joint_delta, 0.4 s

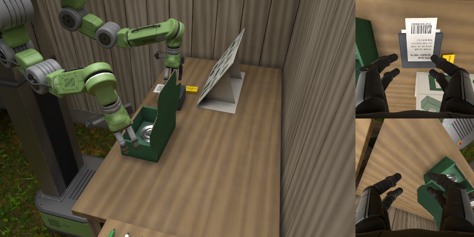R joints 23 -20 82 52 66 -141 -95, 491 -317 987, 15 15 -98, -65 76 1, 56, tips 18 -36 146, 18 36 146, -18 36 147, -18 -36 146. L joints 1 -13 68 52 52 -136 -40, 503 201 914, 0 -1 -100, 2 100 -1, 69, tips 18 41 147, 18 -43 146, -18 -43 146, -18 43 146. Torso joints 756. Base. Camera 831 -970 1640, -20 76 -61, 97 26 0

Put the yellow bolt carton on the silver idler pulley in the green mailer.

R507533490473557459400501t500500500i500500500m500500500r500500499 L612656383426455560382488t500499500i500505500m500504500r500495500 B500500500
